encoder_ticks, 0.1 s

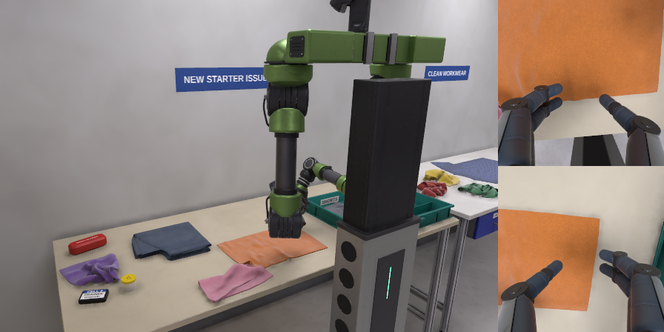R joints 0 -1 98 40 -94 82, 477 -149 111, 15 0 -99, 16 -99 2, 54, tips 0 -36 145, 12 35 147, -12 35 147. L joints -34 -17 112 33 -75 104, 327 6 107, 17 1 -99, -24 -97 -5, 54, tips 0 36 146, 12 -35 146, -12 -35 147. Torso joints 788. Base. Camera -803 878 815, 83 -49 -28, -51 -86 0
2045,2033,3158,2498,980,2979,54,0,-36,145,12,35,147,-12,35,147,1664,1853,3323,2419,1192,3227,54,0,36,146,12,-35,146,-12,-35,147,788,0,0,2048

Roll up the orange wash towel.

2053,2066,3103,2501,991,3008,53,0,-36,145,12,34,146,-12,34,147,1580,1930,3240,2400,1251,3365,53,0,36,146,12,-35,146,-12,-35,147,788,0,0,2048
